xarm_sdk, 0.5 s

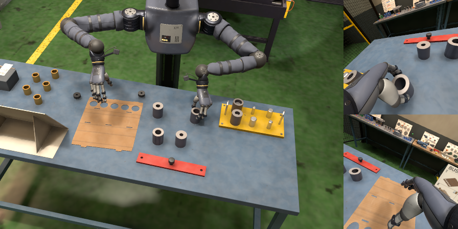R 523 -307 194, 5 29 -96, 98 -18 0, 96, tips 15 -12 123, 21 106 124, 4 106 125, -13 107 122, -28 104 102. L 512 143 56, 12 -26 -96, -90 -44 0, 48, tips 15 -14 125, 24 -76 126, 6 -77 125, -9 -41 57, -22 -41 52. Base. Camera 1790 -55 1371, -69 4 -72, 0 100 5
right.set_servo_cartesian([522.8, -307.2, 194.5, -180.0, -16.9, 79.8])
right.set_gripper_position(850)
right.move_thumb(15.0, -12.0, 123.1)
right.move_index(21.1, 105.7, 124.2)
right.move_middle(4.0, 106.2, 125.3)
right.move_ring(-12.5, 106.8, 121.6)
right.move_little(-28.2, 104.4, 102.2)
left.set_servo_cartesian([512.1, 143.4, 55.5, 179.7, -17.0, -63.8])
left.set_gripper_position(424)
left.move_thumb(15.2, -13.6, 124.6)
left.move_index(23.7, -75.9, 125.6)
left.move_middle(5.5, -77.1, 125.4)
left.move_ring(-9.4, -41.1, 57.3)
left.move_little(-21.8, -40.7, 51.9)
base.move(0.0, 0.0, 0.0)

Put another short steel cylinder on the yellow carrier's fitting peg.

right.set_servo_cartesian([522.0, -307.3, 195.2, -180.1, -17.0, 79.9])
right.move_thumb(14.9, -11.9, 123.1)
right.move_index(21.1, 105.6, 124.3)
right.move_middle(3.9, 106.2, 125.3)
right.move_ring(-12.6, 106.7, 121.6)
right.move_little(-28.2, 104.3, 102.2)
left.set_servo_cartesian([511.3, 143.1, 93.5, 180.0, -17.3, -63.9])
left.set_gripper_position(293)
left.move_thumb(19.4, -57.8, 110.4)
left.move_index(21.3, -54.1, 120.4)
left.move_middle(5.3, -54.5, 117.2)
left.move_ring(-10.0, -42.7, 55.7)
left.move_little(-21.3, -41.6, 51.4)
